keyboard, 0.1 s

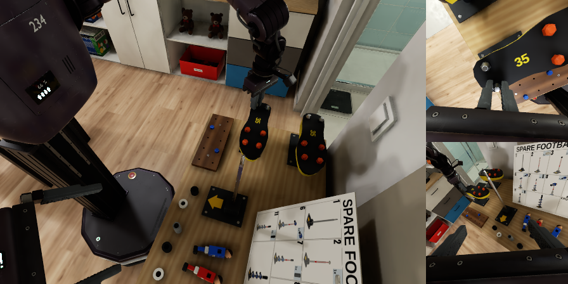R -165 334 85, 68 56 48, 36 33 -88, 110. L 148 517 538, 0 100 0, -77 0 -64, 14. Base. Camera 669, 0 81 59, 100 0 0

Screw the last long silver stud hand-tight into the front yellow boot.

L> e12 x6
